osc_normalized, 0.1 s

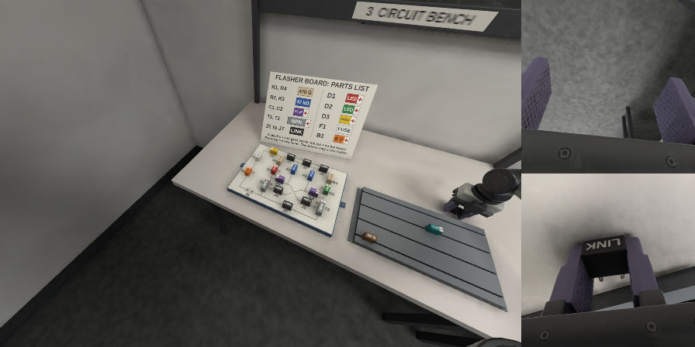R 189 -769 -5, 0 -1 -100, -92 -40 0, 32. L 526 452 264, 0 0 -100, 64 -77 0, 94. Base. Head -25 52. Camera 228 -32 555, 56 -26 -79, -42 -91 0

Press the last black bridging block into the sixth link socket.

[-0.004, 0.005, 0.034, 0.000, 0.000, 0.000, 1.00, 0.000, 0.000, 0.000, 0.000, 0.000, 0.000, -1.00, 0.000, 0.000, 0.000, 0.000, 0.000]
